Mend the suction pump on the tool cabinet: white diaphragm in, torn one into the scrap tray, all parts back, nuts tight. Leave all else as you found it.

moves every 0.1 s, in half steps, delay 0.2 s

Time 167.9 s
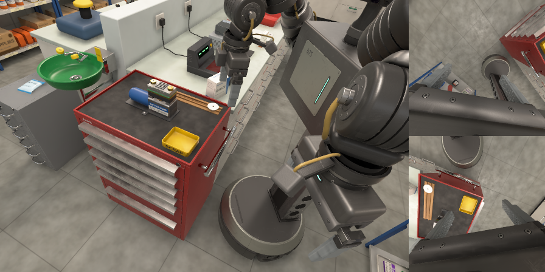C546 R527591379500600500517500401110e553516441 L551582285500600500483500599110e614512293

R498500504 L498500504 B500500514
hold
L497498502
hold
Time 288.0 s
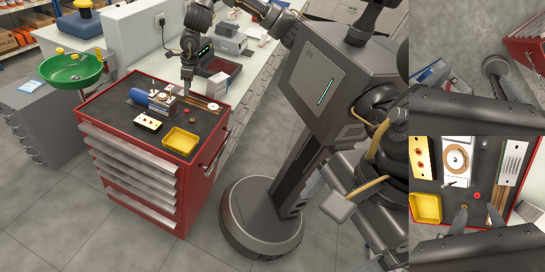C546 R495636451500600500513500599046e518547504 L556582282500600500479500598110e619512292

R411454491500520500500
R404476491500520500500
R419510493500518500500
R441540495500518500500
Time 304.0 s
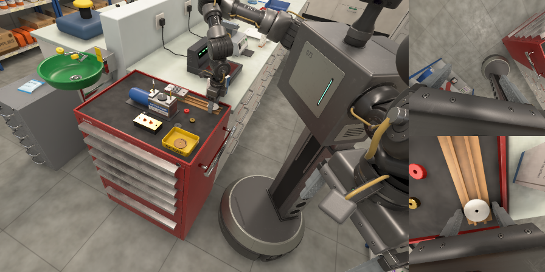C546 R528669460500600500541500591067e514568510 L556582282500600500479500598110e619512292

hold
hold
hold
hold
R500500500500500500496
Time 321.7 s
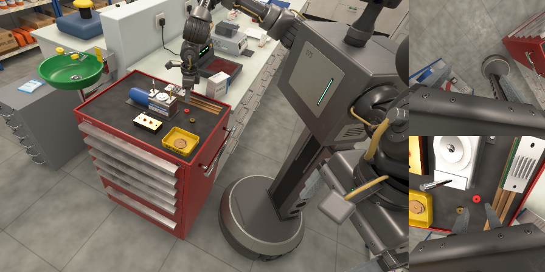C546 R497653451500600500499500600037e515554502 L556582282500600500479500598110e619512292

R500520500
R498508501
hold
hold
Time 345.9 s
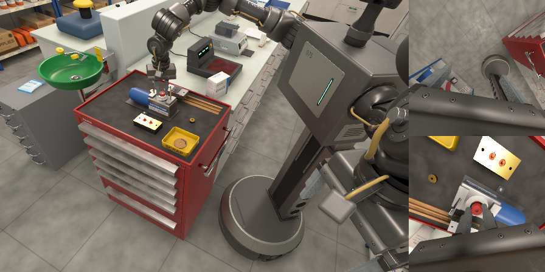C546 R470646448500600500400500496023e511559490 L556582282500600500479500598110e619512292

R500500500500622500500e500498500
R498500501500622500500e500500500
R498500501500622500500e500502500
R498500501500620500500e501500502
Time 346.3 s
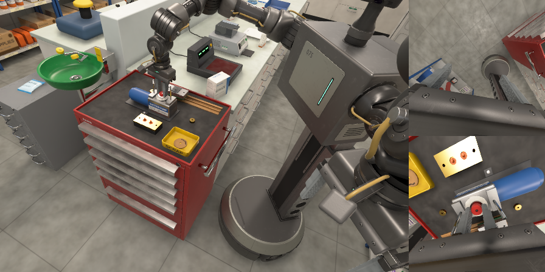C546 R470646448500600500425500566023e511559491 L556582282500600500479500598110e619512292

R498500501500622500500e501498502
R498500501500624500500e502494499
R498500501500622500500
R498500501500622500500e501500502
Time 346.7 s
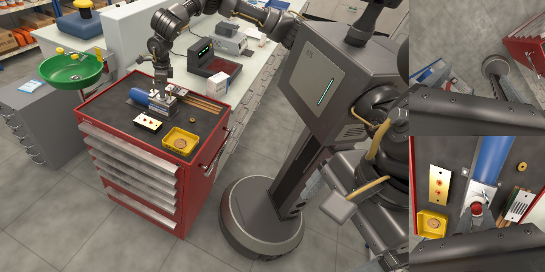C546 R470646448500600500512500599023e511559490 L557582282500600500479500598110e619512292

R497500502500622500500
R498500504500624500500e501498502
R498500504500622500500e501494502
R499500503500622500500e500496500
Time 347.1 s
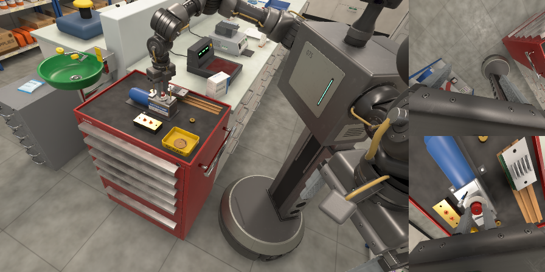C546 R470646448500600500584500554023e511560491 L557582282500600500479500598110e619512292

R499500503501624502500e500498500
R499500503500622500500e500500500
R499500503500622500500e501498502
R499500503502622499500e501500502
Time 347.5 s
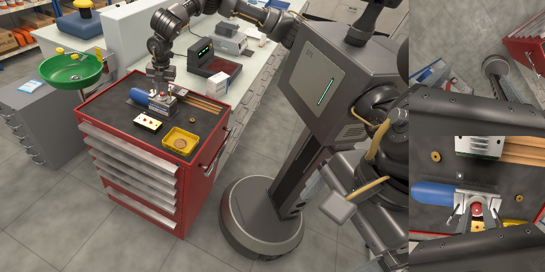C546 R470646448500600500595500470023e511559491 L556582282500600500479500598110e619512292

R501500504502620499500e501500502
R499500503500614500510
R501500502500574500500
R501498502500530500500
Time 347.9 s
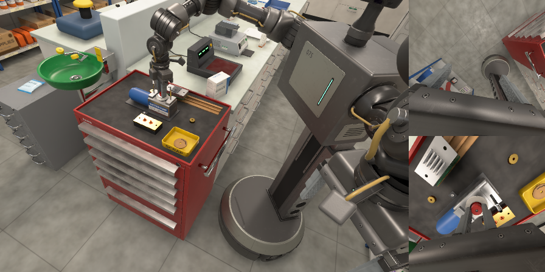C546 R470646448500600500539500408023e511560491 L556582282500600500479500598110e619512292

hold
R501500502500492500500
R500500500500450500500e502486492
R500500500500406500500
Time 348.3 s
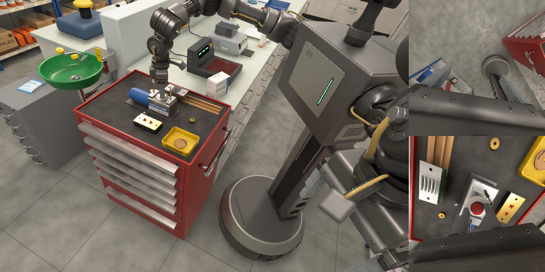C546 R470646449500600500517500402033e511561492 L556582282500600500479500598110e619512292

R500500500500384500500
R503500501500380500500e506474488
R500500500500378500500
R500498500500380500500e503488493
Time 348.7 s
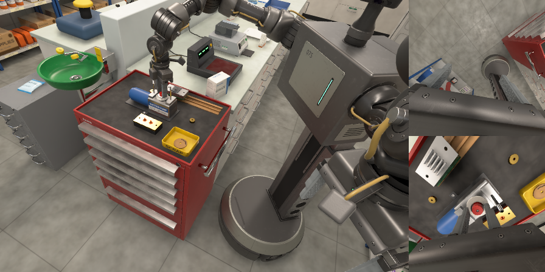C546 R470646449500600500566500425033e512558491 L556582282500600500479500598110e619512292

R500498500500380500500e498504501
R500500500500378500500
R500500500500376500500e500500500
R500500500498376501500e499500503
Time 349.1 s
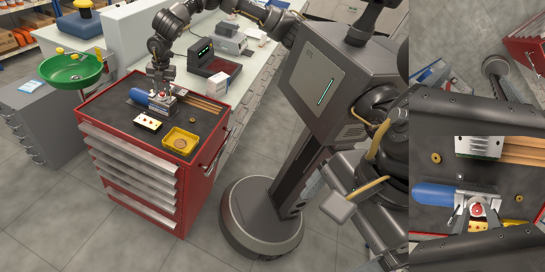C546 R470646448500600500599500512033e512555489 L556582282500600500479500598110e619512292

R500500500498376501500e499502503
R501500502501380502500e501500502
R500498500501380502500e500500500
R500500500500380500500
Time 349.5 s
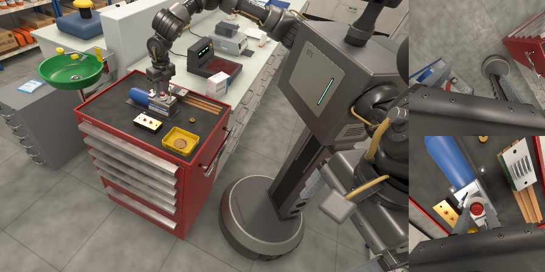C546 R470646448500600500562500578033e512555489 L556582282500600500479500598110e619512292

R500500500500378500500e500500500
R500500500500378500500e499504503
R501500502500378500500e499504503
R501500502500376500500e501498502
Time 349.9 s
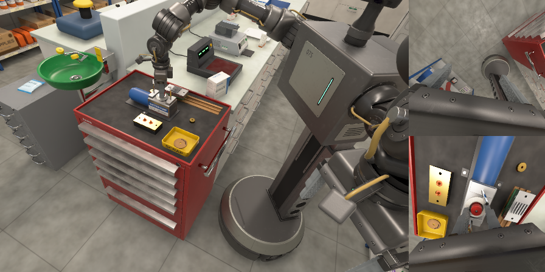C546 R470646448500600500470500596033e512555489 L556582282500600500479500598110e619512292

R500500500500378500500e502496499
R500498500500380500500e500500500
R500498500500380500500e498504501
R500500500500378500500
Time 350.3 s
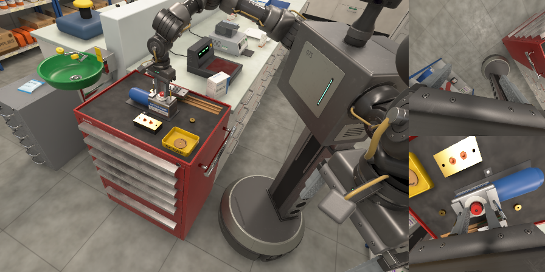C546 R470646449500600500407500538033e512554489 L556582282500600500479500598110e619512292

R500500500500378500500e503490498
R500500500500386500500
R500500500500428500500
R500500500500470500500
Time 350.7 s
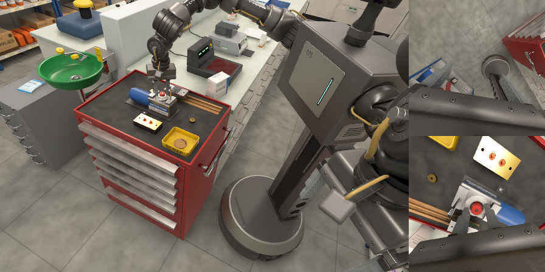C546 R470646448500600500411500454033e513553488 L556582282500600500479500598110e619512292

hold
hold
R500500500500502500466
R502500499500508500500
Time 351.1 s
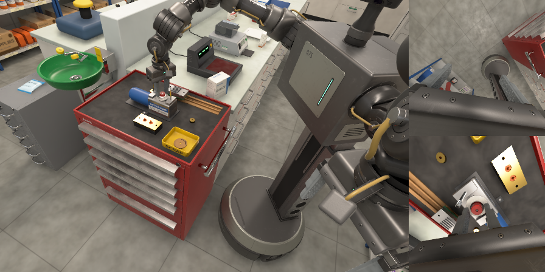C546 R470646449500600500424500435033e513552488 L556582282500600500479500598110e619512292

R502500499500546500500
R500498500500588500500
R499500503500610500500
R501502502500614500500
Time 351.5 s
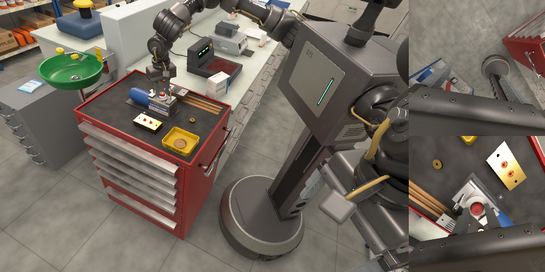C546 R470646448500600500412500453033e513553488 L556582282500600500479500598110e619512292

R500500500500612500500
R500500500500612500500
R500500500500612500500e499504503
R500500500500616500500
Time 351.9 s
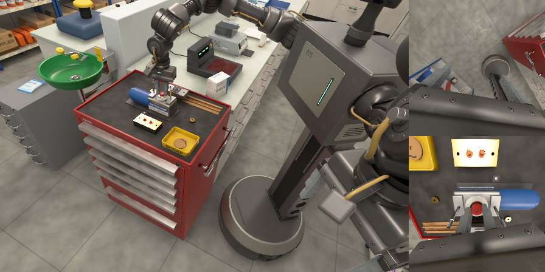C546 R470646448500600500409500541024e511559491 L556582282500600500479500598110e619512292

R498500501500616500500e500500500
R498500501500612500500e500500500
R498500501500612500500e502496499
R498500501500614500500e501500502
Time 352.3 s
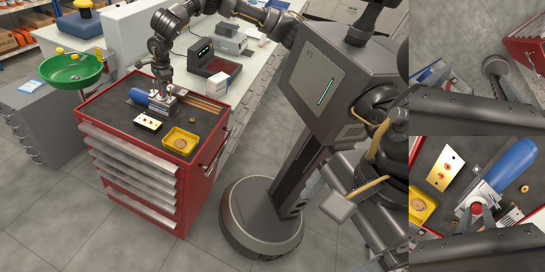C546 R470646448500600500468500595024e511559491 L557582282500600500479500598110e619512292

R498500501500614500500e501498502
R498500501500614500500e501498502
R498500501500612500500e501498502
R499500503500616500500e501498502
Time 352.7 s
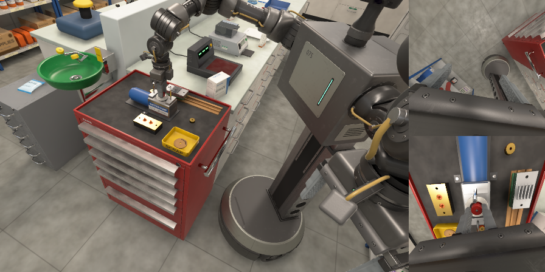C546 R470646448500600500546500589024e511559491 L556582282500600500479500598110e619512292

R499500503500616500500e501500504
R499500503500610500500e501500504
R499500503500582500500e501496502
R499500503500552500500
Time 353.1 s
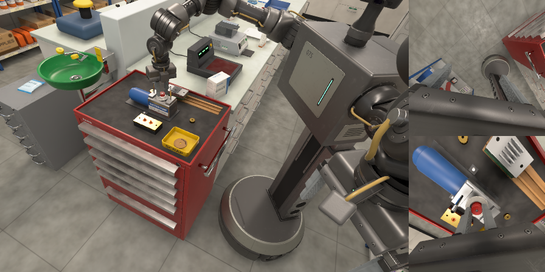C546 R470646448500600500596500528024e511559491 L556582282500600500479500598110e619512292

R499500503500534500500
R499500503500530500500
R499500503501528502500
R499498503501530502500
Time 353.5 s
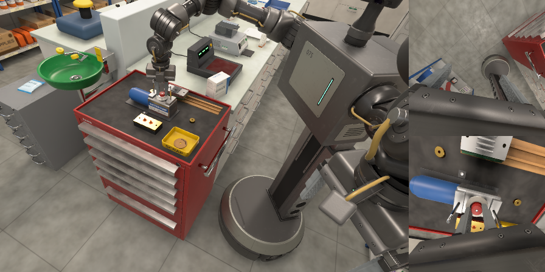C546 R470646448500600500600499497024e511560491 L556582282500600500479500598110e619512292

R499498503500530500500e503492501
R499498503500530500500
R499498503501530502500e503488498
R499498503501530502500
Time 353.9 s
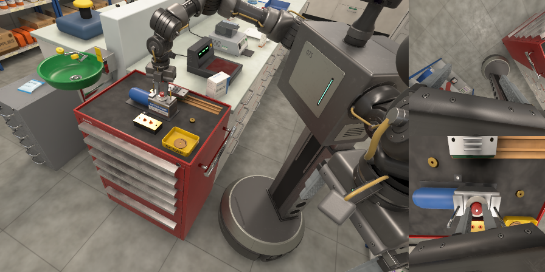C546 R470646448500600500597499476024e511560491 L556582282500600500479500598110e619512292

R499498503501530502500
R499498503501530502500
R499498503501528502500
R499498503501528502500e501496497
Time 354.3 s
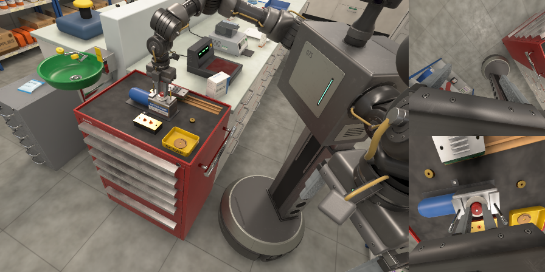C546 R470646448500600499590499457024e511559491 L556582282500600500479500598110e619512292

R499498503501530502500e502490496
R499498503500532500500
R499498503500532500500
R499498503500530500500
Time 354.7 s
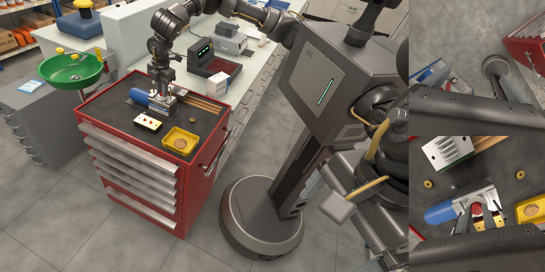C546 R470646448500600499578500437024e511559491 L556582282500600500479500598110e619512292

R499498503500524500500
R498498501500516500500
R498498501501512502500
R498498501501510502500
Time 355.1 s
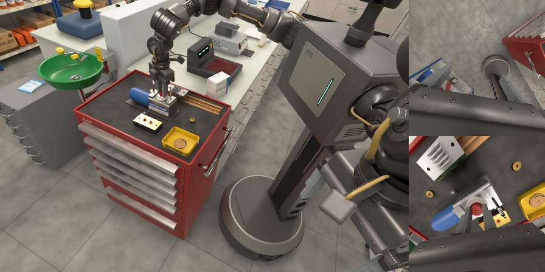C546 R470646448500600499567499426023e511560491 L556582282500600500479500598110e619512292

R498498501500510500500
R498498501500512500500
R498498501500512500500e501494497
R498500501500512500500
